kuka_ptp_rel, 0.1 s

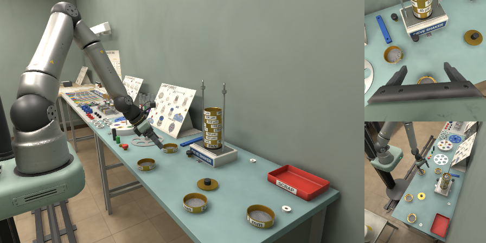R joints -56 36 -40 140 3 -16 41, 469 74 115, 55 -16 -82, -27 -96 0, 98. Torso joints 579. Base. Camera 44 -810 500, 51 81 -29, 84 -54 -3

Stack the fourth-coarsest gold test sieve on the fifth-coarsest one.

PTP_REL {A1 -2.70, A2 2.25, A3 0.69, A4 1.27, A5 3.64, A6 -1.27, A7 1.74}
GRIP(99.0)
